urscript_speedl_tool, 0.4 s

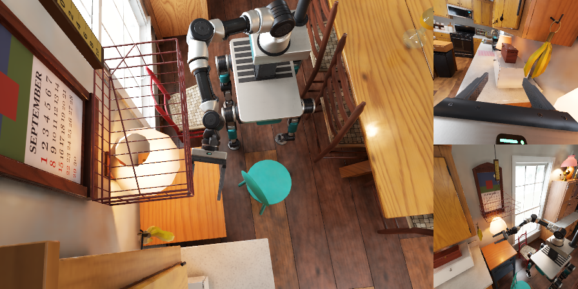R -90 1128 157, -14 24 -96, -99 -3 13, 98. Camera 1449, -4 95 30, 100 4 0

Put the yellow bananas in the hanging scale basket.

speedl(in_tool([0.018, 0.134, 0.057, -0.46, 0.35, 0.35]), a=5)
rq_move(60)
